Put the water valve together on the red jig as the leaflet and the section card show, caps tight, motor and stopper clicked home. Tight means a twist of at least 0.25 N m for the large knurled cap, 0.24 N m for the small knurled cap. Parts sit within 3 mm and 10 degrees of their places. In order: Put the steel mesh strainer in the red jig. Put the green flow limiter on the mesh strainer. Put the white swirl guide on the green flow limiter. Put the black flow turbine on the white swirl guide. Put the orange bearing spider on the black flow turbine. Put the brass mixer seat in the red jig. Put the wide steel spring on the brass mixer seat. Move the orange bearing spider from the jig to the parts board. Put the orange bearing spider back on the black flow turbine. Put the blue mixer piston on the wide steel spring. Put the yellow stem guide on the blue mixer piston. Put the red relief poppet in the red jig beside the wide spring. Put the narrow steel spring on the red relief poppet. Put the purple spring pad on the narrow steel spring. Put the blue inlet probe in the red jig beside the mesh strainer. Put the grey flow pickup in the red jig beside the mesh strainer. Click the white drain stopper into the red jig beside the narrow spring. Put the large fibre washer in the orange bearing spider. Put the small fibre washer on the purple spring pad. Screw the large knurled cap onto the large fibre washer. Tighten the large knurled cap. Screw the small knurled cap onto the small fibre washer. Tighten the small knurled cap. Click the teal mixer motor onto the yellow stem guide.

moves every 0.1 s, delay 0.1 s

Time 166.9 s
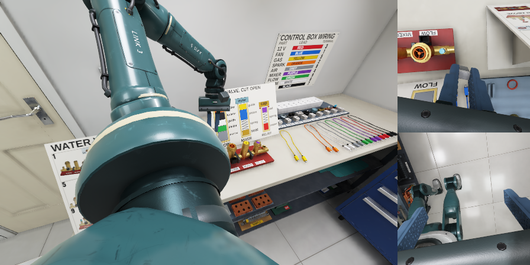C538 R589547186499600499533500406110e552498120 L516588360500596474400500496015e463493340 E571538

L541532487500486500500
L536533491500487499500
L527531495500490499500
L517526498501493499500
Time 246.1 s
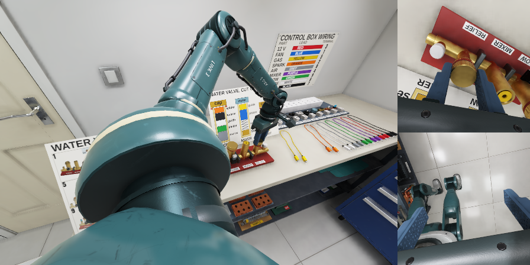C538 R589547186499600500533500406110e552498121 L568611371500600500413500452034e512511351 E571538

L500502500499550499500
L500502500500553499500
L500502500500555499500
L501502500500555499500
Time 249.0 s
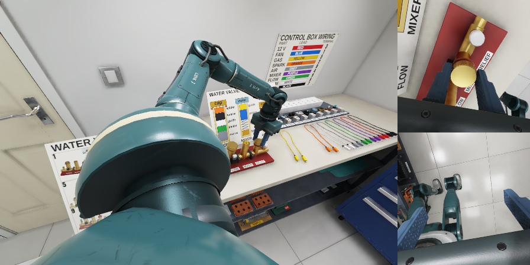C538 R589547186499600499533500406110e552498121 L568611372499600501549501413034e502524359 E571538

hold
hold
L500499500500490500500
L499499500500473500500
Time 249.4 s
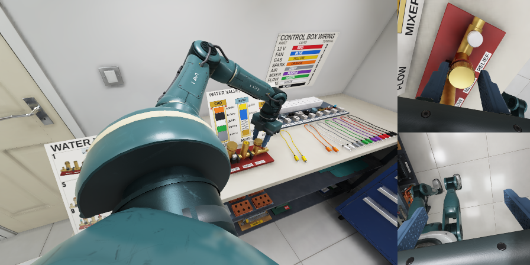C538 R589548186499600499533500406110e552498120 L568612372500600500549500413043e502524359 E571538

L499499500500458501500
L499499500500450501500
L500499500500446501500
L500500500500446500500
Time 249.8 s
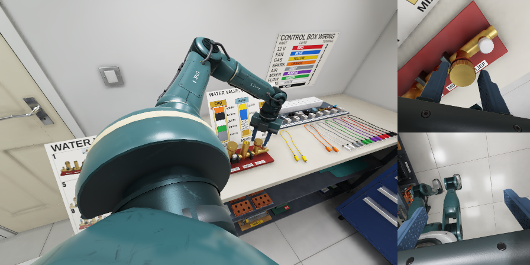C538 R589548186499600499533500406110e552498120 L568611372500600500587500450043e503522358 E571538

L500500500500446501500
L500500500500446501500
L500500500500445501500e504494497
L499500500500445501500
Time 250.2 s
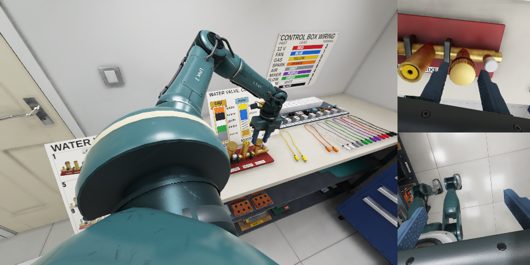C538 R589548186499600499533500406110e552498120 L568611372500600500596500527043e505519356 E571538

L500500500500446500500
L501500500501446500500
L500501500500446501500
L499500500500446501500
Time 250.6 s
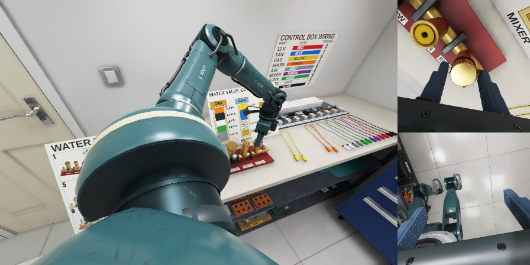C538 R589548186499600499533500406110e552498120 L568611372500600500548500588043e507516354 E571538

L500500500500446501500
L500500500500446501500
L500500500500446501500e506494495
L500500500500446501500e502498498
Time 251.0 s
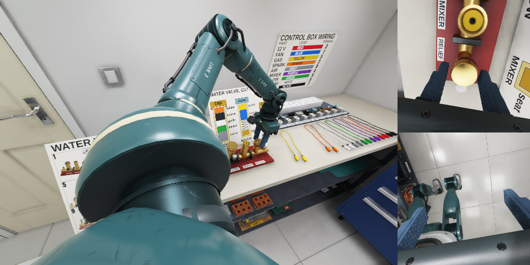C538 R589548186499600499533500406110e552498120 L568611371500600500471500596043e511511351 E571538

L499500500500446501500e499500500
L500500501501446501500e500499499
L500500500501446501500e500499499
L500500500500446500500e499500500
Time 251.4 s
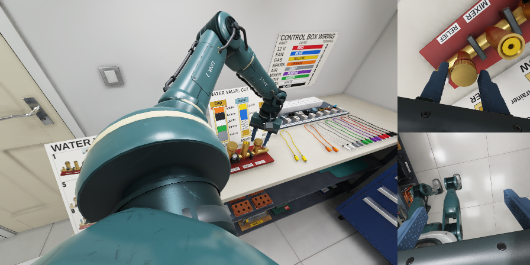C538 R589548186499600499533500406110e552498120 L568611372500600500411500546043e512511350 E571538

L500500500500446500500e500500500
L500500500500445501500e501500500
L500500500500445501500e500500500
L500500500500446501500e500500500
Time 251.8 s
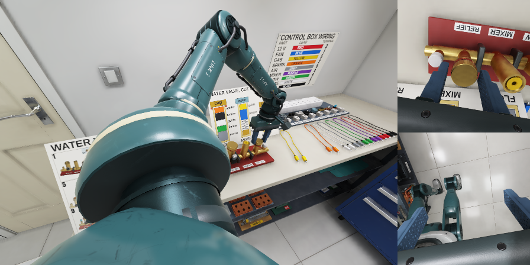C538 R589547186499600499533500406110e552498120 L568611372500600500405500469043e512511350 E571538

L500500500500446501500e502499499
L500500500500446501500
L500500500500453501500
L500500500500465500500
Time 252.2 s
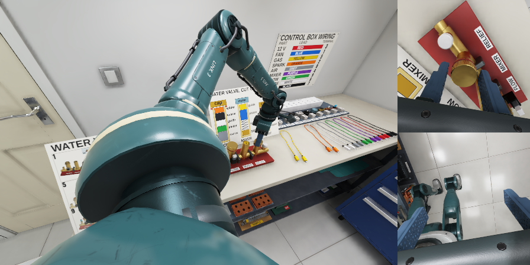C538 R589548186499600499533500406110e552498120 L568611372500600500455500411043e513510349 E571538

L500500500500479500500
L500500500500491500500
hold
hold
